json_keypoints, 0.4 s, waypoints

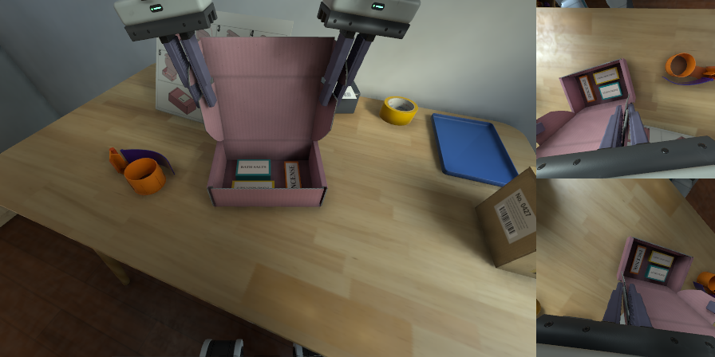R 542 -121 198, 1 16 -99, -14 98 16, 13. L 540 123 196, 0 -17 -98, 12 98 -17, 13. Base. Head 0 50. Camera 147 0 424, 64 0 -77, 0 -100 0
{"right": {"points": [541.8, -140.5, 316.1, 544.7, -137.3, 195.0, 540.1, -104.9, 200.3]}, "left": {"points": [539.5, 144.3, 314.5, 542.0, 139.6, 193.5, 538.1, 107.3, 199.1]}, "base": [0.0, 0.0, 0.000], "head": [0.001, 0.872]}

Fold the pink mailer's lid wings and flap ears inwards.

{"right": {"points": [540.9, -120.2, 313.5, 535.1, -113.7, 192.8, 547.3, -84.9, 197.9]}, "left": {"points": [538.6, 123.3, 313.3, 533.0, 116.5, 192.5, 545.6, 87.7, 197.8]}}
